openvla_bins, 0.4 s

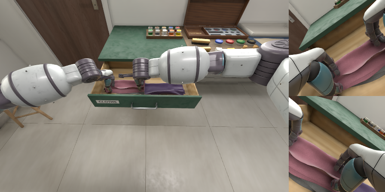R -30 -69 717, 1 62 78, 2 -78 62, 28, tips 21 34 153, 30 82 155, 6 82 154. L -222 -61 710, 0 62 79, -2 78 -62, 25, tips 21 -35 153, 30 -81 154, 6 -81 155. Base. Camera 1222, 0 -62 -79

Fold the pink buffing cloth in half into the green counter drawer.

128 130 130 128 128 128 59 128 128 128 128 128 128 128 128 128 128 130 130 128 128 128 55 128 128 128 128 128 128 128 128 128 128 128 128
